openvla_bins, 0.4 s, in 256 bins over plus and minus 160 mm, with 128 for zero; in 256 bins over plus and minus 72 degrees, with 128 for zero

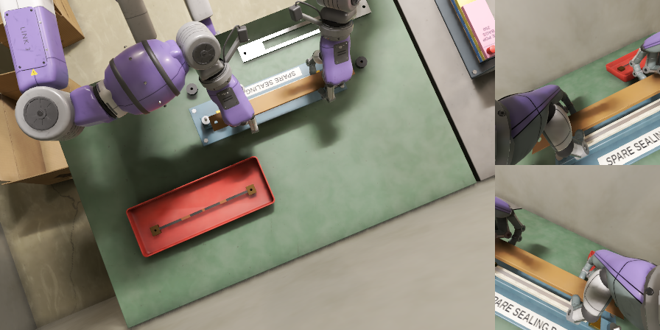R 1 -123 880, 19 2 98, 38 92 -9, 19, tips 17 23 107, 17 69 108, 6 45 63, -10 43 56. L 157 -187 886, -20 17 97, -38 -92 9, 19, tips 17 -23 107, 17 -69 108, 7 -45 63, -10 -43 56. Base. Camera 933, 1 -9 -100

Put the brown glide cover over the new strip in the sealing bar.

112 122 141 128 128 128 11 128 126 128 128 130 128 128 128 128 128 128 127 113 122 141 128 128 128 11 128 130 128 128 126 129 128 128 128 128 128 128 128 128 128
